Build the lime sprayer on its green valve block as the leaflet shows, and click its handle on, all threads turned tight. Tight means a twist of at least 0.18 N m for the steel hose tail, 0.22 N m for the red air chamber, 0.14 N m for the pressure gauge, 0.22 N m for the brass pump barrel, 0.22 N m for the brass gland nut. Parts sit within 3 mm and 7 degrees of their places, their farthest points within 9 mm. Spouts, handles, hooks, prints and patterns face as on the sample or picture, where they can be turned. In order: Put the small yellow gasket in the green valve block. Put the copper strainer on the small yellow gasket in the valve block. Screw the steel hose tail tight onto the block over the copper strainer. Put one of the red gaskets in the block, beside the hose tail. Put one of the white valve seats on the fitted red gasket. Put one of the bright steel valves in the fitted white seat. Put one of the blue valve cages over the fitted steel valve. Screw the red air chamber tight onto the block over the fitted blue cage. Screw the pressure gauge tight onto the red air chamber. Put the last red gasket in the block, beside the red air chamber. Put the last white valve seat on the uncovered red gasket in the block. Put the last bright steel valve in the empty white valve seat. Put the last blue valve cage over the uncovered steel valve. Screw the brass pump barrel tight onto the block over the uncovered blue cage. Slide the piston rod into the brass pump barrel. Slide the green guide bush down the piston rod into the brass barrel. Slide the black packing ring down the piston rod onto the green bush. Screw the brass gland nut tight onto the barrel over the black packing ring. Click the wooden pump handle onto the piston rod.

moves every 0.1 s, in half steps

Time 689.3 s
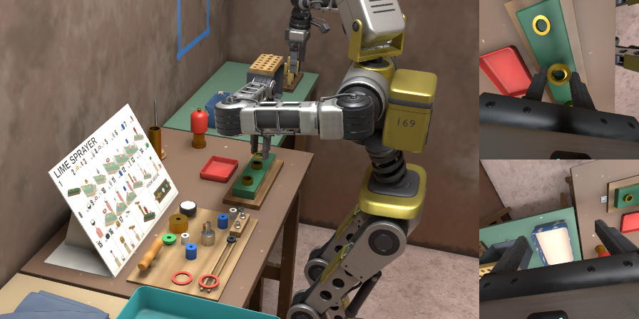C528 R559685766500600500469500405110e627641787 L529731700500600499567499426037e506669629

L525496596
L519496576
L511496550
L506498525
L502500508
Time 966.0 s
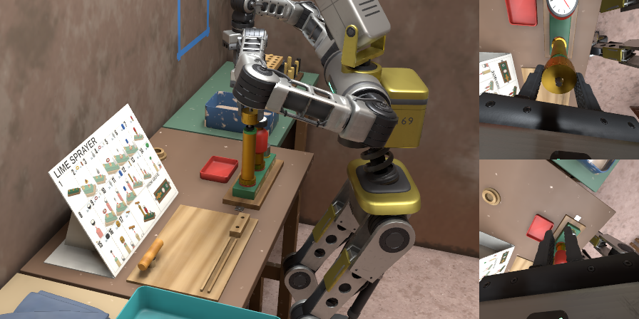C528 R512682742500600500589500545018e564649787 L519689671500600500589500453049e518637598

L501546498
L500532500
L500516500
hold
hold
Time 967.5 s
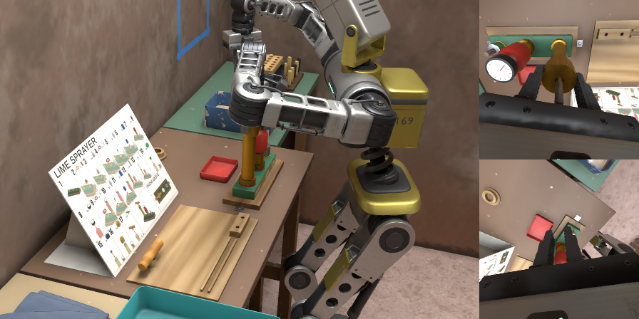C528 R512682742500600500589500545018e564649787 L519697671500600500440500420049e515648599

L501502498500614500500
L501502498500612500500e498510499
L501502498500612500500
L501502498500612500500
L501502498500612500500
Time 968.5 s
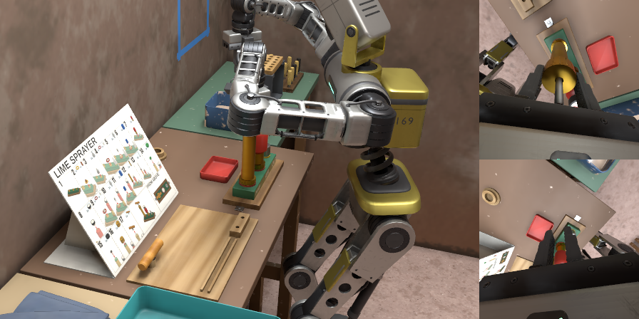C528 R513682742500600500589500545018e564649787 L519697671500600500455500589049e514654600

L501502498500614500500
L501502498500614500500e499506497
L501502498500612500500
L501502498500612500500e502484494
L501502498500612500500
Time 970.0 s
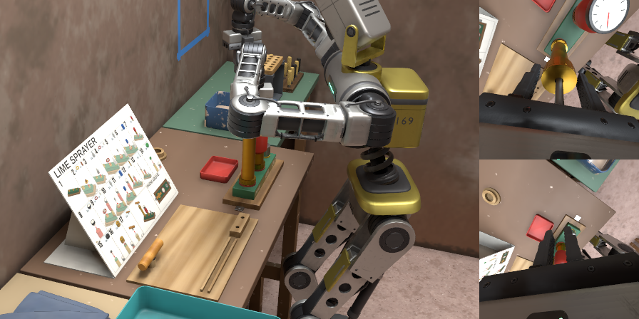C528 R512682742500600500589500545018e564649787 L519698671500600500599500510057e514655600

hold
L500498500500492500500
L500498500500454500500
L500500500500412500500
L500500500500390500500e501488498
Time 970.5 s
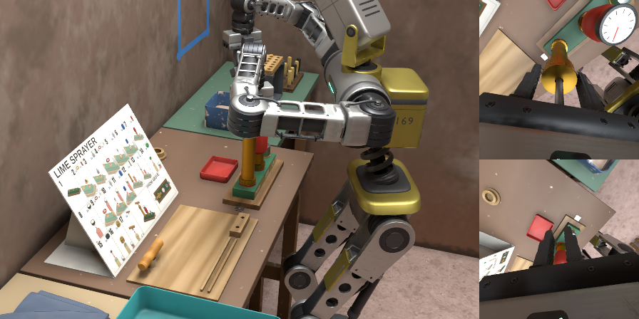C528 R512682742500600500589500545018e564649787 L519697671500600500591500541057e514654600

L500500500500386500500
L500500500500386500500
L500500500500386500500e502486494
L500500500500386500500
L500500500500386500500
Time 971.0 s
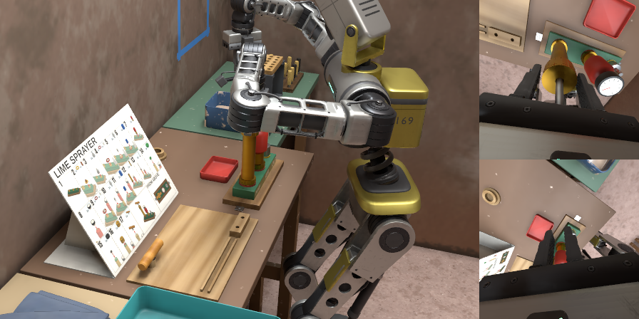C528 R512682742500600500589500545018e564649787 L519697671500600500521500598057e514651599

L500500500500386500500
L500500500500386500500e503484499
L500500500500386500500
L500500500500386500500
L500500500500386500500
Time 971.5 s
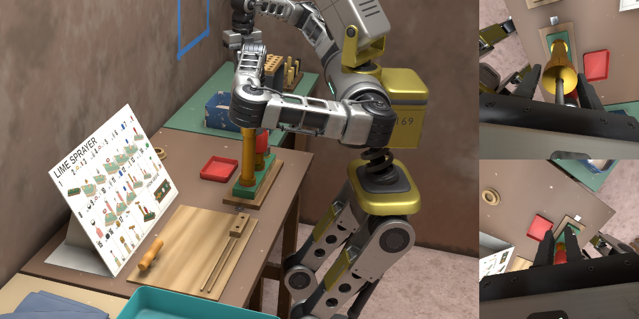C528 R512682742500600500589500545018e564649787 L519697671500600500420500559057e515648599

L500500500500386500500e503482499
L500500500500388500500
L500500500500388500500
L500500500500386500500
L500500500500386500500e504480500
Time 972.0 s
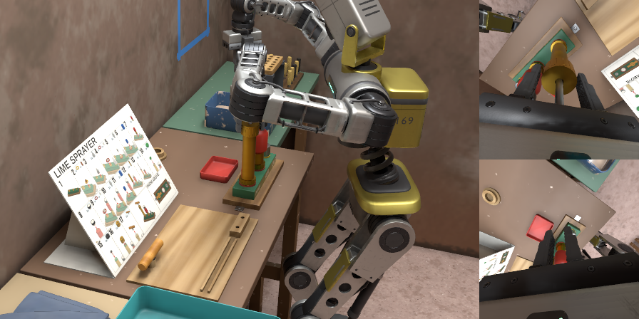C528 R512682742500600500589500545018e564649787 L519698671500600500408500461057e516644599

L500500500500386500500
L500500500501386498500
L500500500500386500500e506480499
L500500500500394500500
L500498500500432500500
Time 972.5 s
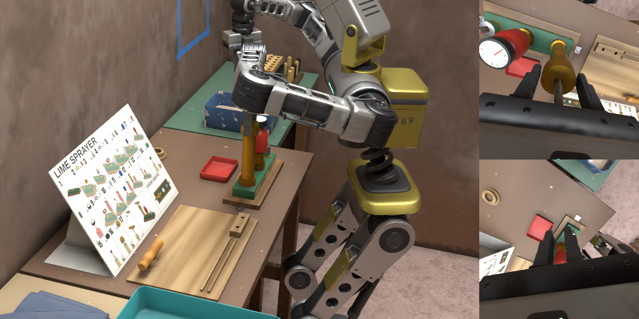C528 R512682742500600500589500545018e564649787 L519698671500600500485500401057e517639599

hold
L500500500500496500500
L500500500500500500481
hold
hold
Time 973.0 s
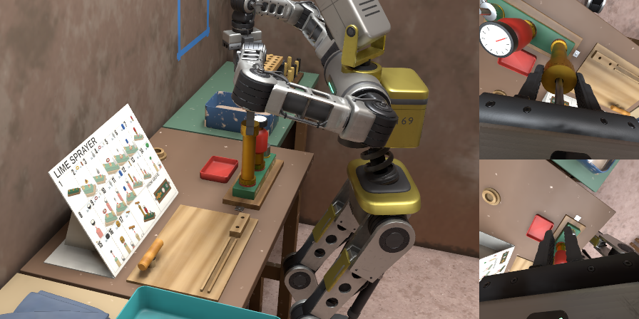C528 R512682742500600500589500545018e564649787 L519697671500600500496500400049e517638599

L501500498
L501500498500508500500
L501500498500546500500
L501500498500590500500e497512498
L501500498500612500500
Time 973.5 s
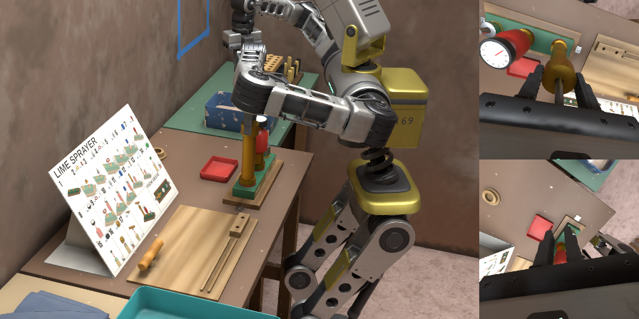C528 R512682742500600500589500545018e564649787 L519697671500600500475500403049e517640599

L501502498500616500500
L501502498500616500500
L501502498500616500500e497516498
L501500498500616500500
L501500498500616500500
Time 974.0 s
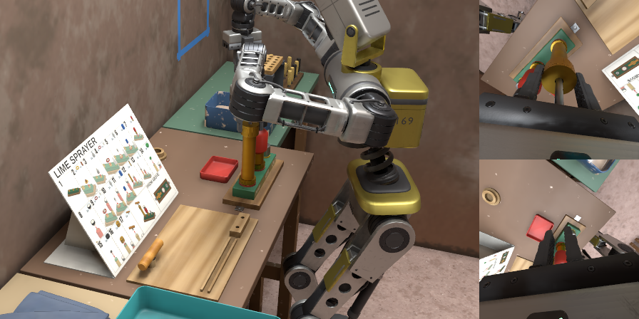C528 R512682742500600500589500545018e564649787 L519697671500600500401500483049e516645598

L501502498500616500500
L501502498500616500500e497514501
L501502498500616500500
L501502498500616500500
L501502498500618500500
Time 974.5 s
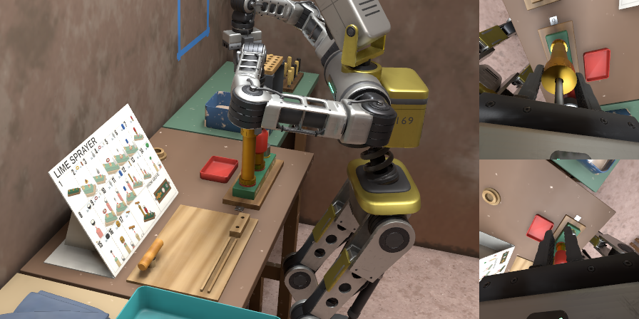C528 R512682742500600500589500545018e564649787 L519698671500600500436500576049e515649599

L501502498500618500500e499510502
L501502498500616500500
L501502498500616500500
L501502498500616500500
L501502498500616500500
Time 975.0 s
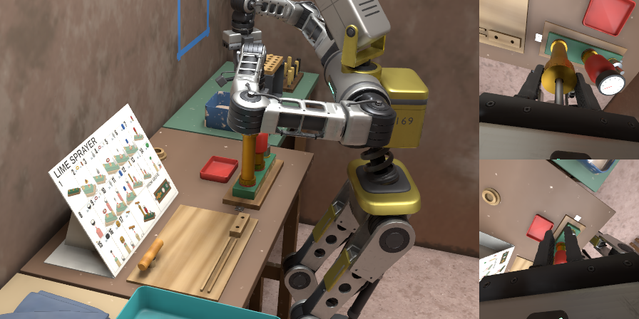C528 R512682742500600500589500545018e564649787 L519698671500600500534500594049e514652599

L501502498500616500500e499506497
L501502498500616500500
L501502498500616500500
L501502498500610500500
L501502498500570500500
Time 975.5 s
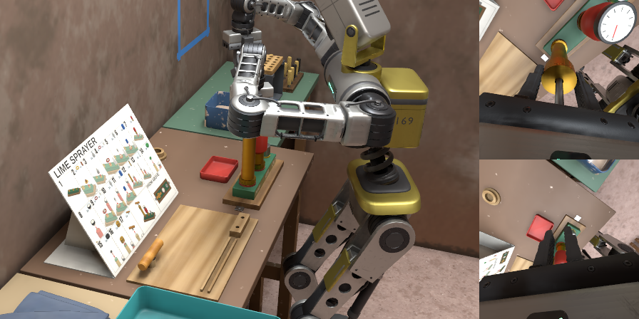C528 R512682742500600500589500545018e564649787 L519698671500600500598500520049e514655600

L501500498500528500500
hold
hold
L501500498500500500510
L501500498500500500508
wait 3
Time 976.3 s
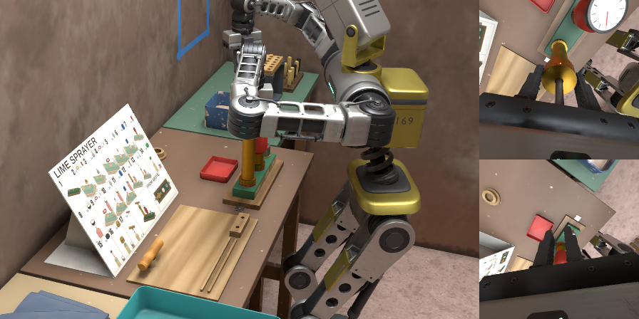C528 R512682742500600500589500545018e564649787 L519698671500600500600500508049e514655600

hold
L500500500500492500500
L500500500500454500500
L500500500500412500500e501488498
L500500500500390500500
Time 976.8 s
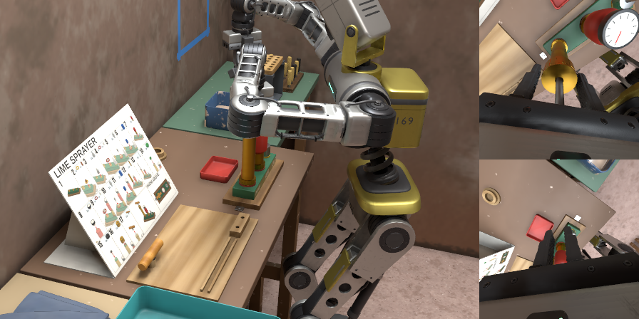C528 R512682742500600500589500545018e564649787 L519698670500600500588500548057e514654599

L499500502500386500500
L500500500500386500500
L500500500500386500500e502486501
L500500500500386500500
L500500500500386500500
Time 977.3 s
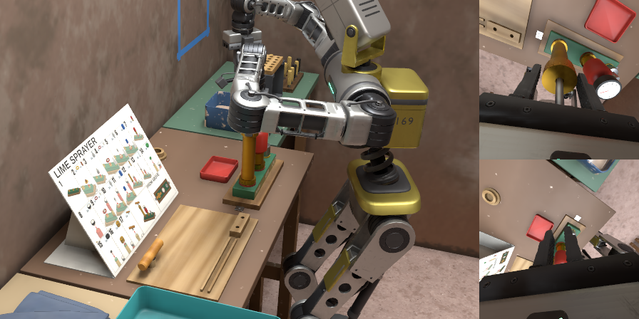C528 R512682742500600500589500545018e564649787 L519698671500600500513500599057e514651599

L500500500500386500500
L500500500500386500500e502484497
L500500500500384500500
L500500500500384500500
L500500500500386500500
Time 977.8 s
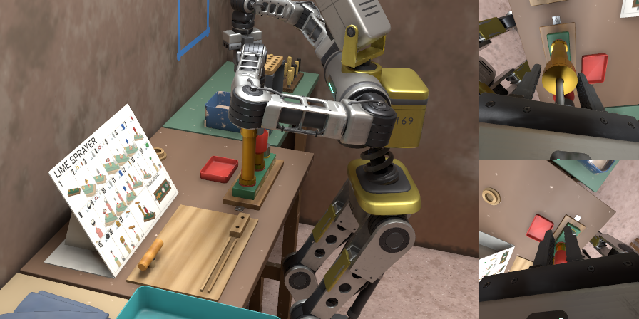C528 R512682742500600500589500545018e564649787 L519698671500600500415500552057e515648599

L500500500500386500500e503482499
L500500500500386500500
L500500500500386500500
L500500500500386500500
L500500500500386500500e504480500
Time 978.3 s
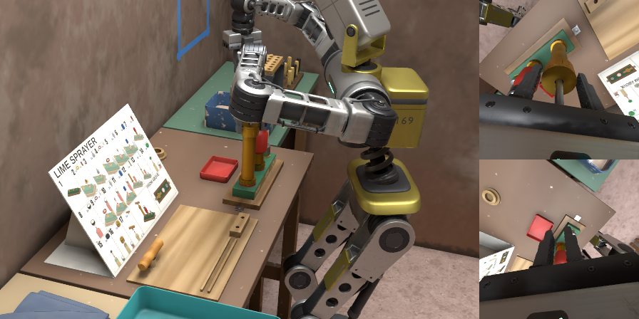C528 R512682742500600500589500545018e564649787 L519698671500600500412500453057e515645599

L500500500501386498500
L500500500501384498500
L500500500500384500500e506478499
L500500500500394500500
L500500500500432500500
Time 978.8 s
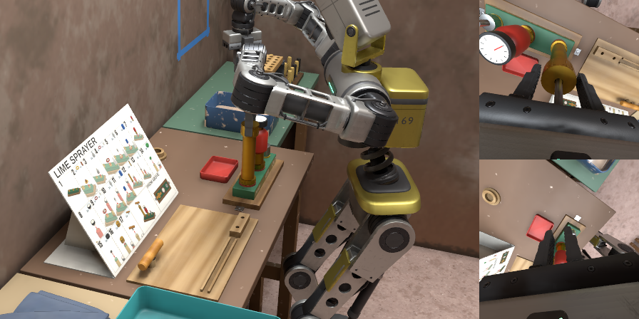C528 R512682742500600500589500545018e564649787 L519698671500600500491500400057e517639598

hold
L500500500
L500500500500500500480
hold
L500500500
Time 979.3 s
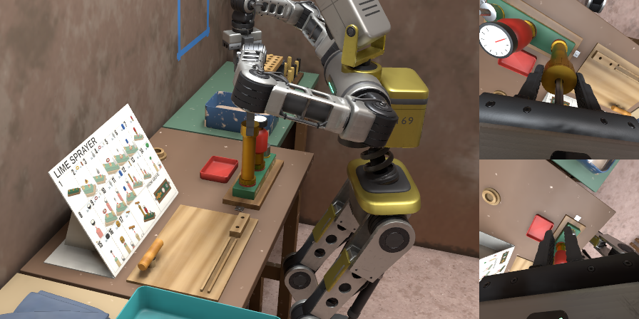C528 R512682742500600500589500545018e564649787 L519698671500600500496500400049e517639598

hold
L501500498500508500500
L501500498500548500500
L501500498500590500500
L501500498500610500500e496516502
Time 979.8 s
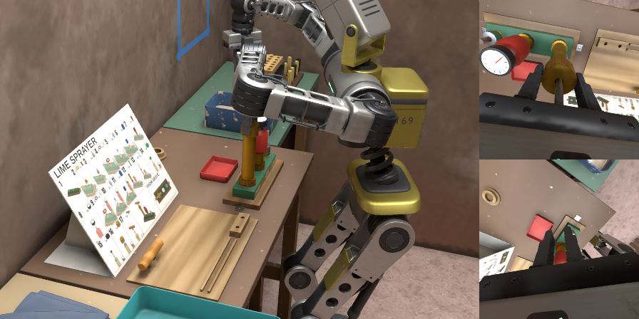C528 R512682742500600500589500545018e564649787 L519698671500600500464500407049e516641598

L501500498500614500500
L501500498500616500500
L501500498500616500500
L501500498500616500500e497512501
L501500498500616500500
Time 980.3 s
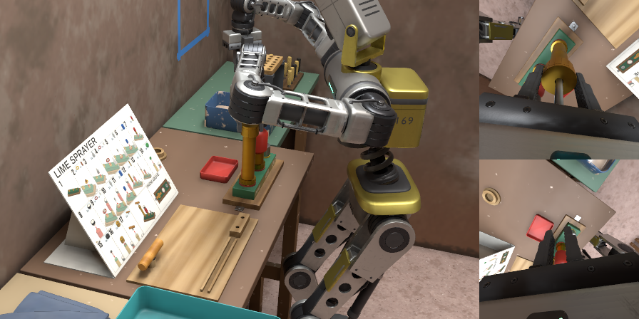C528 R512682742500600500589500545018e564649787 L519698671500600500400500494049e515645598

L501500498500616500500
L501500498500616500500
L501500498500616500500
L501500498500616500500e499508502
L501500498500616500500
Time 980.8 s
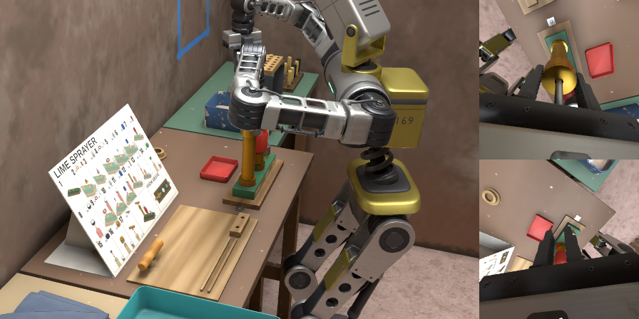C528 R512682742500600500589500545018e564649787 L519698671500600500445500584049e515649599

L501500498500616500500
L501500498500614500500
L501500498500614500500
L501500498500616500500e499506497
L501500498500616500500
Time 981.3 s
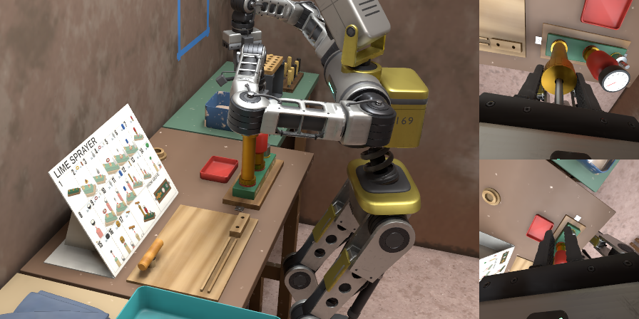C528 R512682742500600500589500545018e564649787 L519698671500600500544500590049e514653599

L501500498500616500500
L501500498500616500500
L501500498500616500500
L501500498500608500500e500502500
L501500498500570500500
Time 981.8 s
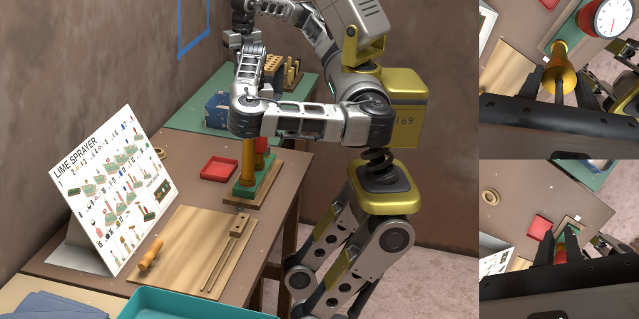C528 R512682742500600500589500545018e564649787 L519698671500600500599500512049e514655600

L501500498500528500500
hold
hold
L501500498500500500510
L501500498500500500507
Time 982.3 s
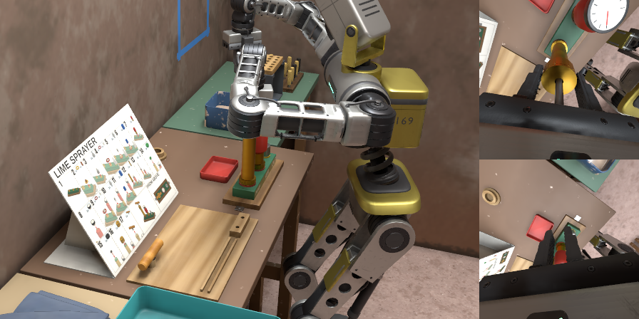C528 R512682742500600500589500545018e564649787 L519698671500600500600500507058e514655600

hold
hold
L500500500500492500500
L500500500500458500500
L500500500500420500500
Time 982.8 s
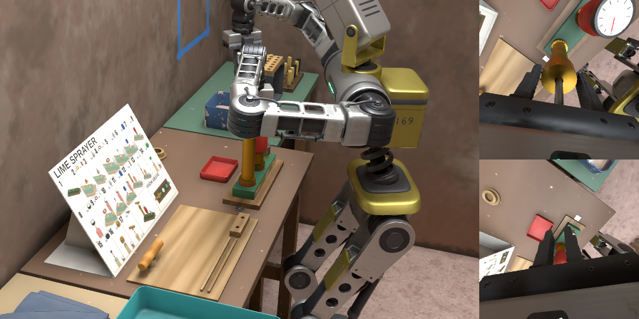C528 R512682742500600500589500545018e564649787 L519698671500600500596500527056e514655599

L500500500500400500500
L500500500500394500500
L500500500500394500500e501488498
L500500500500394500500
L500500500500396500500
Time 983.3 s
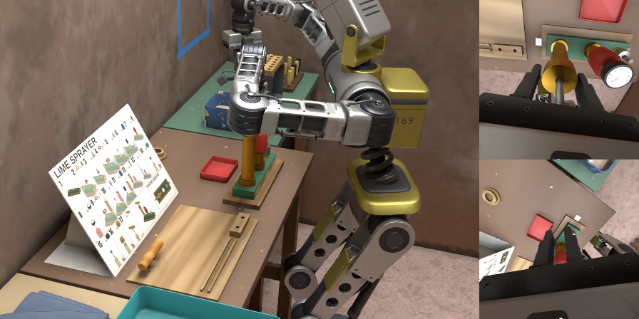C528 R512682742500600500589500545018e564649787 L519698671500600500533500594056e514653599

L500500500500396500500
L500498500500394500500e502484497
L500500500500394500500
L500500500500396500500
L500500500500396500500
